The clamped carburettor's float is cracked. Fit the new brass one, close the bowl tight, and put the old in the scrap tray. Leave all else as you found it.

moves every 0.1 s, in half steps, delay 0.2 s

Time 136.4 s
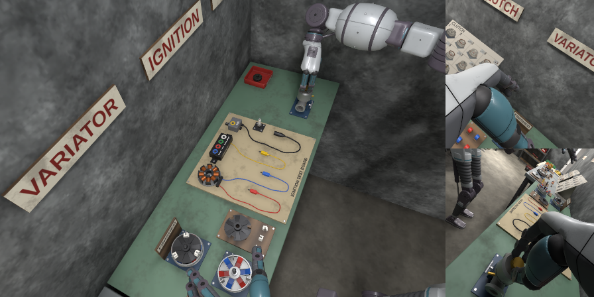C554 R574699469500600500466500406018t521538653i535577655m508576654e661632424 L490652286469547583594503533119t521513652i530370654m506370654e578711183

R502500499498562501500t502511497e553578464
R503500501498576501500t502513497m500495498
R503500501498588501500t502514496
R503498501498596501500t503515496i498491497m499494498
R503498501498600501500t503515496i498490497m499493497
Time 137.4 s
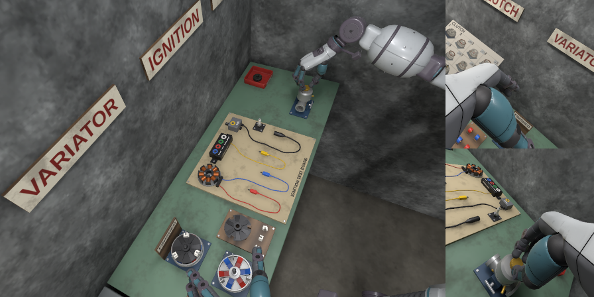C554 R574698469501600499400501509011t522544652i534574654m509576654e688660404 L490652286469546583594503533119t521513652i530370654m506370654e578711183

R500514500499590498500t500501500i500498500m500497499e489546472
R500514500499594498500e469544480
R500516500498600496500t500502499i499497499
R497516499498604496500t500504499m500497498
R497516499499596494500i499497499m500496499e433514518
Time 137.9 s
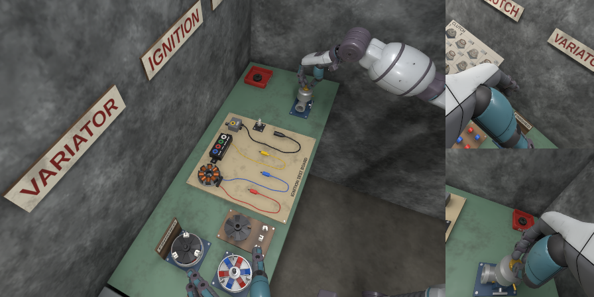C554 R574697469499600500439500580005t522547651i534571654m509574653e688672396 L490651286469546583594503533119t521513652i530370654m506370654e578711183

R498516501499582494500t501506499m500496499e435502523
R498516501500552496500t501502500i499500500m500499499e454502516
R500516500498520496500t500493501i500508501m500506500
R500516500498480496500t500486502i501515501m500511501
R501514502501446497500t500483503i501516502m500511502
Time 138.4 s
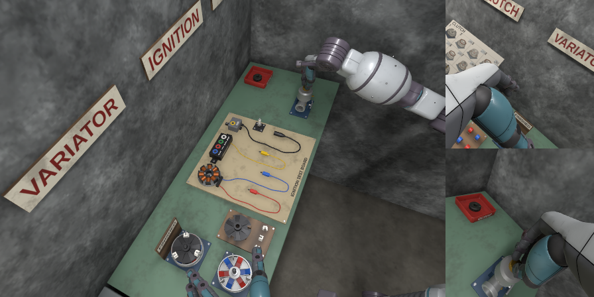C554 R573696469499600501512499599005t521546651i533570653m509573653e673677399 L490652286469547583594503534119t521513652i530370654m506370654e578711183

R502512499501418497500t499481503
R502512495500400500500t498481503i500503500e581468490
R502512495500396500500t497479503
R500500500504400503500t499496501
R498498501502406504500t500504500
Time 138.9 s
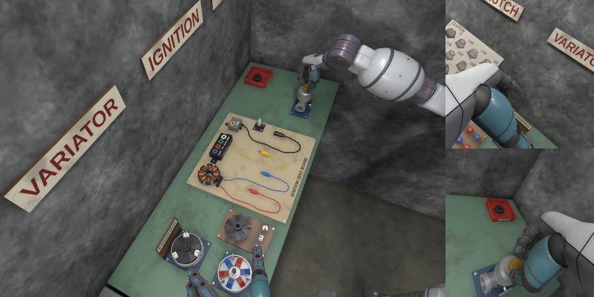C554 R574698469501600500462501593035t522530653i534586655m509585655e685672398 L490652286469547583594503533119t521513652i530370654m506370654e578711183

R500502500501410502500
R498500501501410502500t501505499
R498502501501410502500
R498502501498410501500
R497502499500406500500
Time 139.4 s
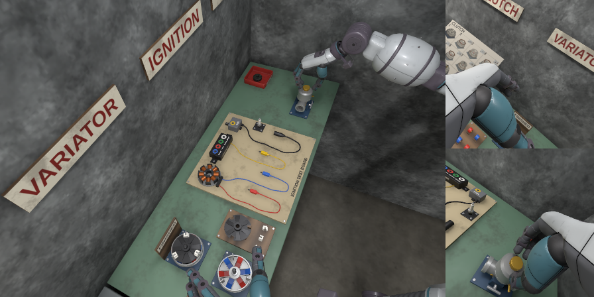C554 R574698469500600501406500533036t521529653i534585654m509585655e693661402 L490651286469546583594503533119t521513652i530370654m506370654e578711183

R496500500500400500500
R496502500500398500500t500501500i500498500m500497499
R496502500500400500500t500504500i500496500m500494499
R497502499500406500500m500495500
R498498501502418499500t500504500i500496500m500496500
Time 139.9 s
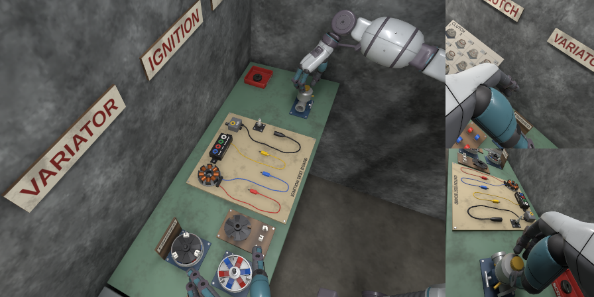C554 R574698469500600501413500451034t522531653i534585654m509585655e679650414 L490651286469547583594503534119t521513652i530370654m506370654e578711183

R498498501501430497500t500503500i500496500m500496500e433430536
R500498500499448498500t500503500i500496500m500495500e452434528
R504496503499474498500t500498500i500496500m500496500
Ri500501500m500495500
R503500501t500503499i500499499m500499499
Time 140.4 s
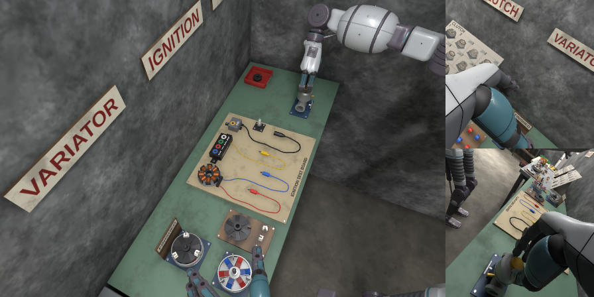C554 R574698469499600500464500407022t522536653i534579655m509577654e661634424 L490652286469547583594503534119t521513652i530370654m506370654e578711183

Rt500510498i499496499m500496498
Rt501516496i499493498m500494496
Rt501514496i499493498m500493497
R500502500500514500500t501513497m500493497e512516493
R502504499500538500500t501507499i499495499m500494498e534550479
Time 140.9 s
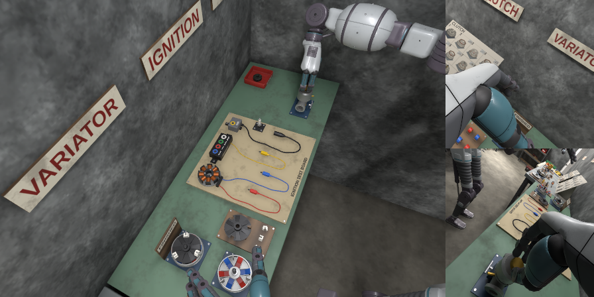C554 R574698469500600500467500406017t522539652i533577654m509576654e660633424 L490652286469547583594503533119t521513652i530370654m506370654e578711183

R504506498500560500500t500501500i500499500m500497499e553574467
R504510500497576499500m500499500e565582456
R505510502497588499500t501500500e574580448
R505508502498596501500t502502500e582576442
R504508500498602501500t502502500m500498499
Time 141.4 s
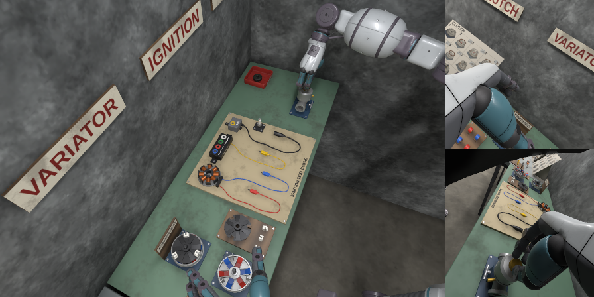C554 R573698469500600500434501425011t520542651i533574653m509574654e669644419 L490652286469546583594503533119t521513652i530370654m506370654e578711182

R504508500498602501500t502503500i499499500m500497499
R504508500498596501500t502504499m500496498
R504508498499590503500t502504499i499498499
R502508499499588503500t502505499i500497499m500495498
R502508499498588501500t502506499
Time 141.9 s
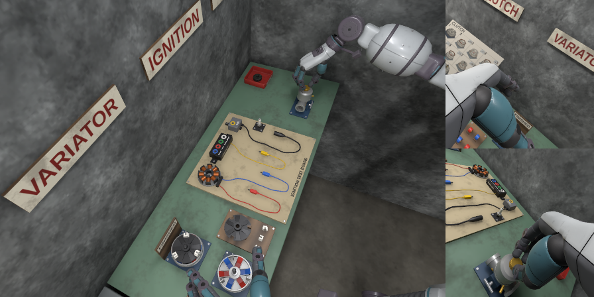C554 R574698469501600500400501503011t521544651i533575654m509575654e688659406 L490652286469546583594503533119t521513652i530370654m506370654e578711183

R502510499500590500500e500542470
R499510498499590498500t502507498i499496499m499494497e480546476
R497512499499594498500
R498514501499602498500
R498514501499604498500e436524512
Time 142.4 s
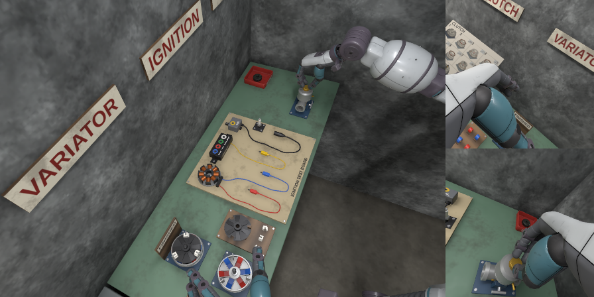C554 R574697469500600500433500574009t521546651i533575653m509575654e690668398 L490652286469547583594503533119t521513652i530370654m506370654e578711183

R498514501499592498500e436508521
R498514501501570497500t502504499i500498499
R499514503501538497500t501497501i500503501m501501500
R499512503499502498500t501488502i501510501m501508500
R501512502500468500500t501484503i501513502m501512501
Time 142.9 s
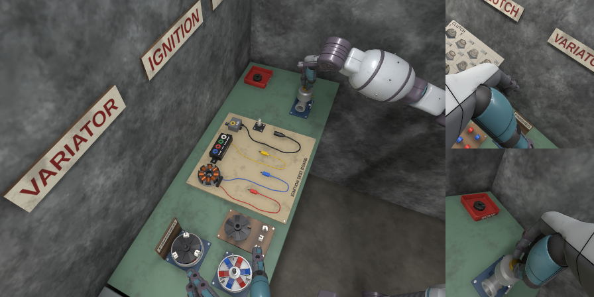C554 R574697469499600500508500600006t520547650i533573653m508574653e675673400 L490651286469546583594503534119t521513652i530370654m506370654e578711183

R500512500500440500500t502482503
R503510496502418499500t502481504e575478487
R503510496503406501500t501480503e577470488
R503500501502404504500t500492501
R504494503500406504500t499502500
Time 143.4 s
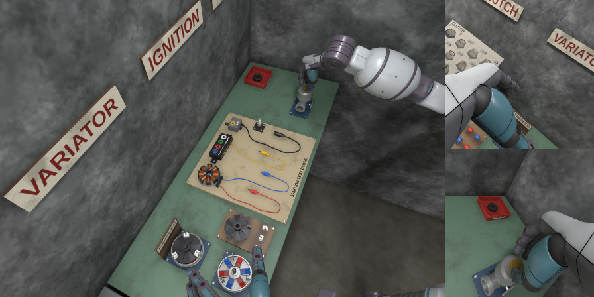C554 R573698469501600499475501597032t522533653i534585655m509585654e683670400 L490652286469547583594503533119t521513652i530370654m506370654e578711183

R504498503500410504500t499505500
R501498502500412504500
R499498503502414504500
R499498503502414504500t500502500i500499500
R501500502499412503500t500505500i500496500m500496500
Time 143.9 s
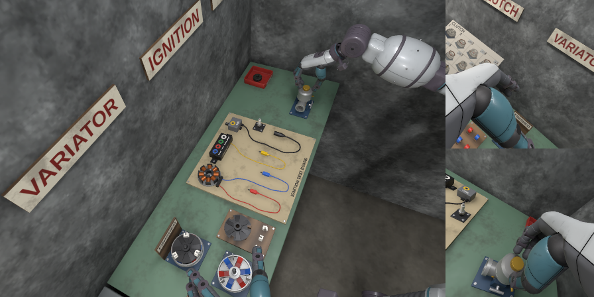C554 R574699469501600500411501546036t521529654i534586655m509586654e694660401 L490651286469546583594503533119t521513652i530370654m506370654e578711183

R499498503498410501500t500506500i500495500m500495500
R497498504500414500500t500506500i500494500
R499498503500422500500t500506500i500494500m500495500
R500500500500444500500t500505500i500494500m500495500
R500498500500474500500t500501500i500499500m500495500
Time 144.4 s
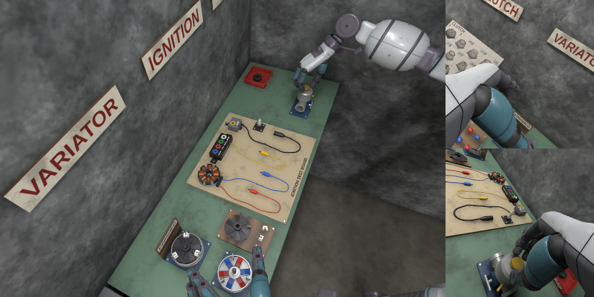C554 R574698469500600501405500469025t521535654i534581655m509581654e684651411 L490651286469547583594503534119t521513652i530370654m506370654e578711183

Rt500500499m500495500
Rt500506498i499496499m500499499
Rt501512497i499492498m499497498
Rt501516496i499491498m499494497
R502504499t501510498i499494499m500496499
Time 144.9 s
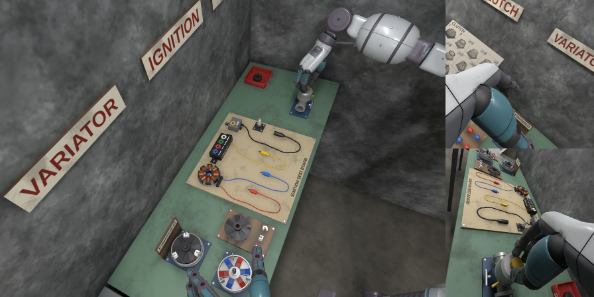C554 R574698469500600500416500446019t522538653i534578655m509577655e678647415 L490652286469547583594503533119t521513652i530370654m506370654e578711183

R502508499500508500500t501504499i499497499m500498499
R502510499498522501500
R502510499497538499500
R502508499497550499500
R502508499500564500500e550528466
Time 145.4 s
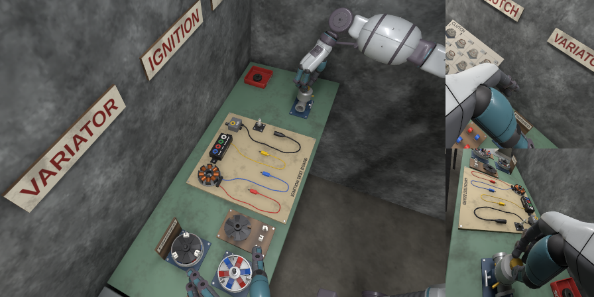C554 R574698469500600500412500452014t520541653i534575654m509576654e680649414 L490652286469547583594503533119t521513652i530370654m506370654e578711183

R500508500500576500500
R500508500498584501500
R500510500498586501500
R500510500500586500500
R500510500500586500500
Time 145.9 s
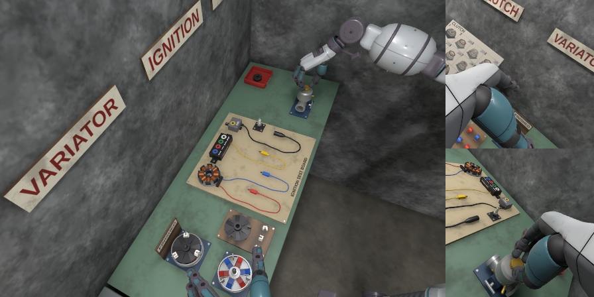C554 R574698469501600500400501510014t520541652i534575654m509576654e691655406 L490652286469546583594503533119t521513652i530370654m506370654e579711182

R498510501500586500500e498538479
R498512501500588500500t505503500e477546483
R498512501499594498500
R496512502499586498500
R499512503501572497500
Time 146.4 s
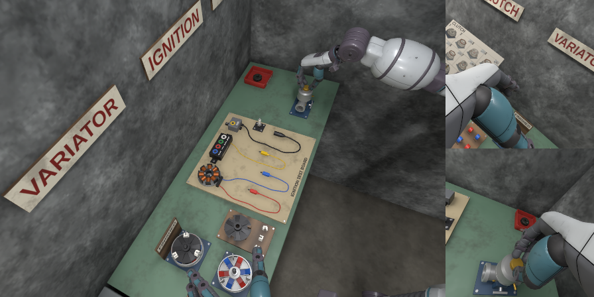C554 R573698469500600500436500577013t518541652i534574654m509576654e693663401 L490652286469547583594503533119t521513652i530370654m506370654e578711183

R499512503501550497500
R499512503501532497500
R499512503499520498500
R499512503500518500500t506506499
R499512503500518500500
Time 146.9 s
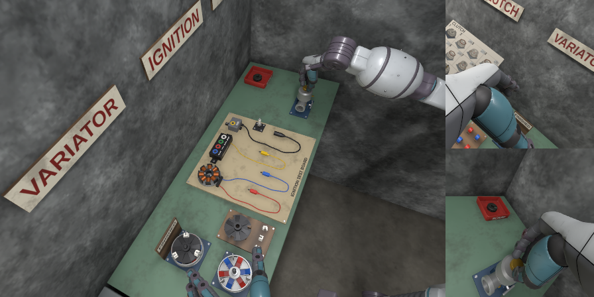C554 R573697469500600500486500599014t519540653i534574654m509576653e683668402 L490652286469547583594503533119t521513652i530370654m506370654e578711183

R499512503499518498500
R499512503499516498500
R499512503500514500500e491500505
R501512502500512500500
R501512502499512498500
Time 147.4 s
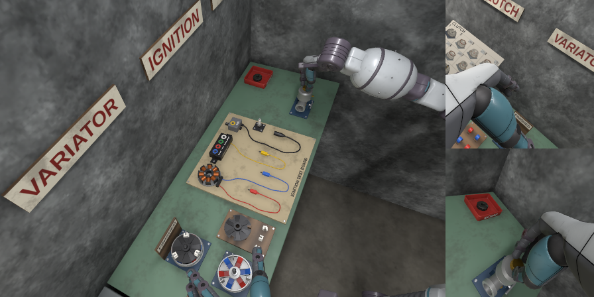C554 R573697469500600500501500600014t520540653i534573654m509576653e679669402 L490652286469546583594503534119t521513652i530370654m506370654e578711183

R500512504499512498500
R500512504499512498500
R501512502500510500500
hold
hold
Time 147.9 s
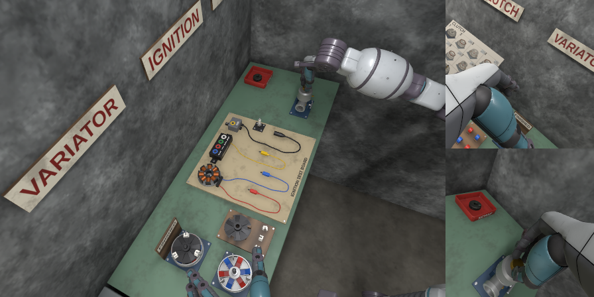C554 R573697469500600500511500599015t520540653i534573654m509576654e676669404 L490652286469546583594503533119t521513652i530370654m506370654e578711183

R499502503500500500500
hold
hold
hold
hold
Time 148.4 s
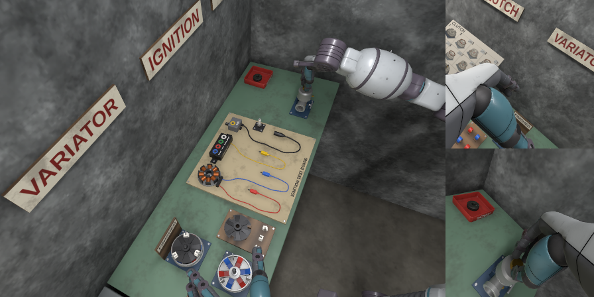C554 R573697469499600500513500599014t522540653i533574654m509576653e676669403 L490652286469547583594503533119t521513652i530370654m506370654e578711183

R500500500t502505499
hold
R499502503
Rt499505499i500498500m500498500
R500500500t499506499
Rt500507498m500498499
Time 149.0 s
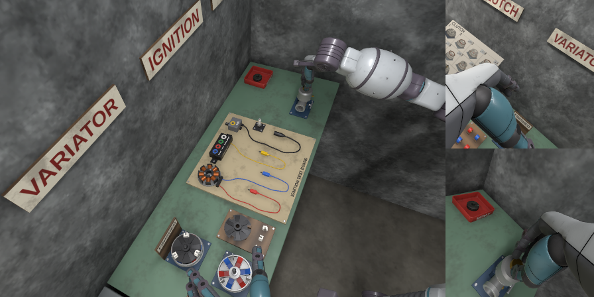C554 R573697469499600500513500599012t523542653i533573654m509576653e676669403 L490651286469547583594503533119t521513652i530370654m506370654e578711183

Rt500506498i499498499
Rt500505498m500497498
R500504500t500505499i500497499m500496499
R501512502t500499500i500503501m500499500
R499518503499502498500t499490501i501510501m500506500
Rt499484502i501515502m500510501
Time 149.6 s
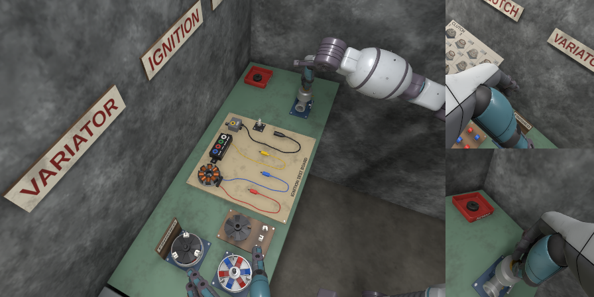C554 R573696469499600500513500599005t522547652i533570653m509575654e676669403 L490651286469547583594503533119t521513652i530370654m506370654e578711183

R501516502499494498500t499482502i501512500m500511501
R501516502500470500500t500480503i500507500m500506501
R501514497500444500500t500478503i500502500
R504514495500422500500t499478503e572484482
R504508498503408501500t499486502e576474484
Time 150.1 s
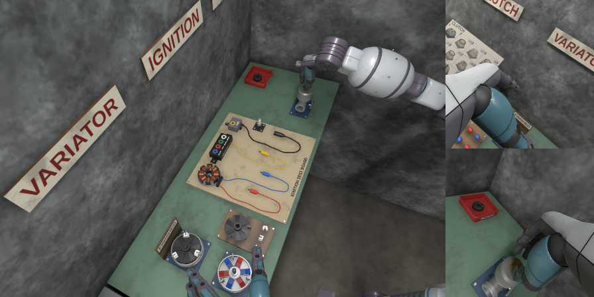C554 R573697470500600500500500600024t522541650i534585654m509586654e677669403 L490652286469547583594503533119t521513652i530370654m506370654e578711183

R503494501503404505500t500502500e567468489
R503494501502406504500t500508500
R503496501502410504500
R502496504502414504500
R502498504500418504500t500502500
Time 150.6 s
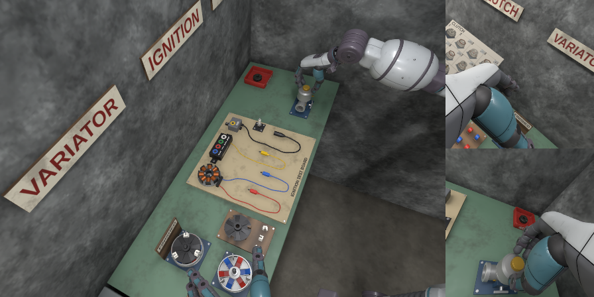C554 R574699469502600500427501568038t521527654i534585655m509586655e693662401 L490651286469546583594503533119t521513652i530370654m506370654e578711183

R499498503499418503500
R499498503501416502500t500503500i500498500m500497500
R499498503501414502500t500506500i500495500m500495500
R499500503500414500500t500506500m500495500
R498500501500420500500t500506500i500495500m500495500
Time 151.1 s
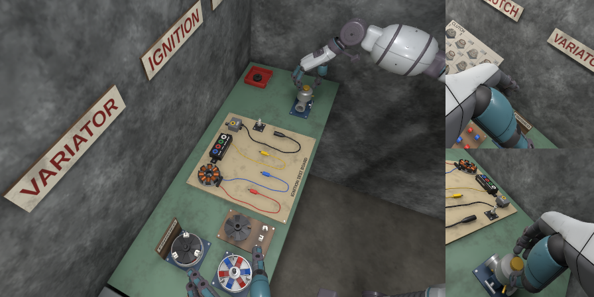C554 R574698469500600501400500499033t521531654i534584655m509585655e692653407 L490651286469547583594503533119t521513652i530370654m506370654e578711183

R498498501498432501500t500505500i500495500m500495500
R499498503498460501500t500505500i500495500m500495500
Rt500500499i500495500m500495500
Ri499500500m500495500
Rt500506499i499497499m500499499
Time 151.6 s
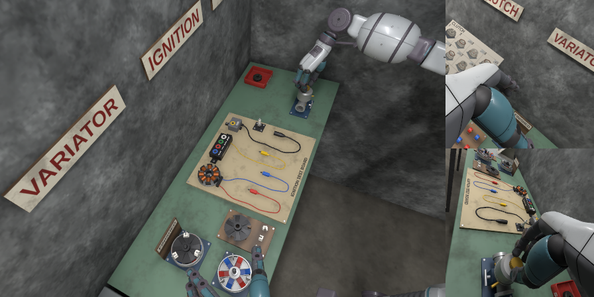C554 R574698469499600500415499447019t522538654i534578655m509577655e679646416 L490652286469547583594503533119t521513652i530370654m506370654e578711183

R500502500500498500500t500507499i499497499m500499499
Rt500502500i500499500m500500499
Rt500498500i501500500m500500501
Ri501501500m500501500
R500502500t500498500m500501500
Rt500498500i500502500m500502500
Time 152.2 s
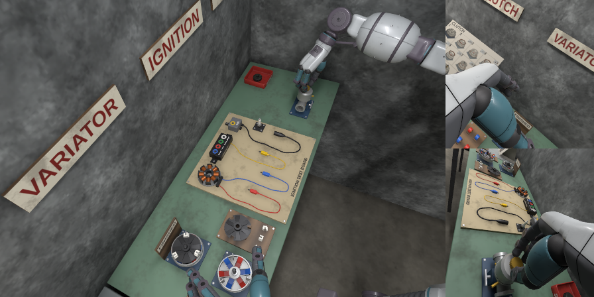C554 R574698469499600500416499446020t522537654i535579655m509576655e678645416 L490652286469547583594503533119t521513652i530370654m506370654e578711183

R500502500t500502500i499496500m500499500
Rt500502500i499493500m500499500
Ri499495500
Rt500507498i499496498m500497499
Rt501514496i499494497m500494497
Rt501518495i498492497m500493497
Ri498491497
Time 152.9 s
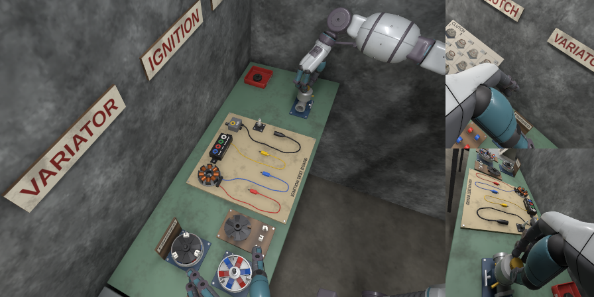C554 R574698469499600500416499446019t522537654i534577656m509576655e678645416 L490652286469547583594503533119t521513652i530370654m506370654e578711183

Ri498490497m499493497
Rt501514496i499491497
Rt501508498i499494498m500495498
Rt500503500i500499500m501499500
R500502500t500499500i500501500m501501500
R500504500i500502500m500502500
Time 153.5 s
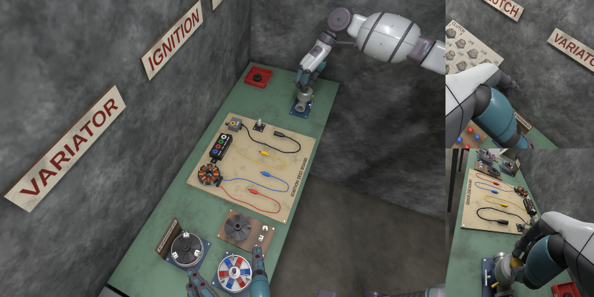C554 R574698469499600500416499446016t522539653i534576655m509575654e678645416 L490652286469547583594503533119t521513652i530370654m506370654e578711183

R500506500t500499500
Rt500499500i500502500m500502500
Rt500502500i500499500m500499500
R500504500t500507498i499496499m500497499
hold
Rt500508498
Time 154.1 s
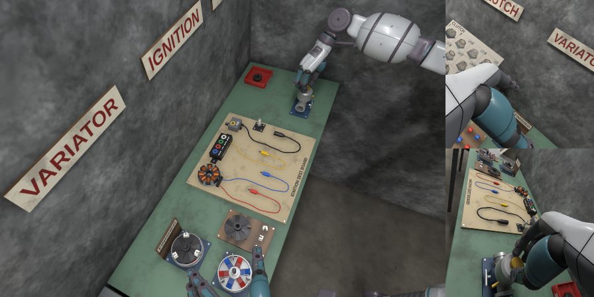C554 R574699469499600500416499446020t522538653i534579655m509577654e678646416 L490652286469547583594503533119t521513652i530370654m506370654e578711183

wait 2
R500504500i500496499
R502506499499502498500
R502506499499514498500
R499506498500530500500m500497499
R501506497500546500500e541522475
R502506499500556500500
R502506499499570498500t503508498m500496499
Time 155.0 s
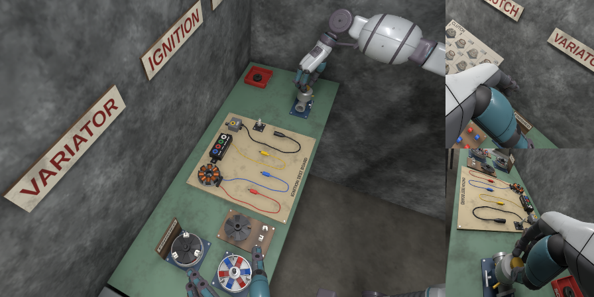C554 R574699469500600500411500455018t521539653i534577654m509576654e681647414 L490652286469547583594503533119t521513652i530370654m506370654e578711183

R500506500497582499500
R500506500498586501500t506509498e542546455
R500506500501586502500e524562453
R499506498500586500500t505510498i499496499m499494498
R499506498500586500500e500546470
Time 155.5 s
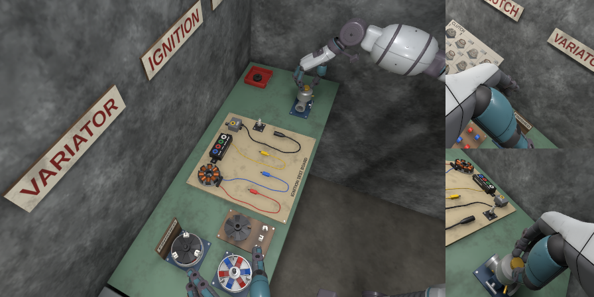C554 R574699469501600499402501517018t519539653i534577654m509577654e692654406 L490652286469546583594503533119t521513652i530370654m506370654e578711183

R498506501500586500500
R496508502500590500500
R498510501499592498500
R496510502501580497500t505505499i499499500m500498499
R496510502501566497500
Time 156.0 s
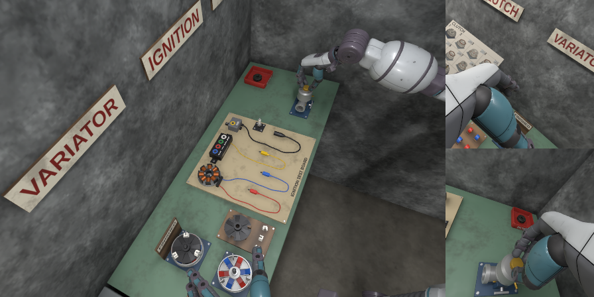C554 R573698469499600499442500582016t520539653i534576654m509575654e691666399 L490652286469547583594503533119t521513652i530370654m506370654e578711183

R497510504501556497500e462500518
R499510503499550498500e467490523
R499508503499542498500
R499506503499534498500t501509498m500496499
hold
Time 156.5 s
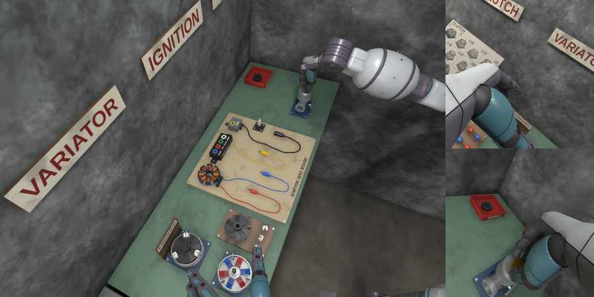C554 R573698469499600500497500600019t523537653i533576654m509577654e680669402 L490652286469547583594503534119t521513652i530370654m506370654e578711183

R501504502501506497500t501511497i500498499
hold
Rt502513497i500497499m500494498
R501502502500500500500
Rt501514496m500493497
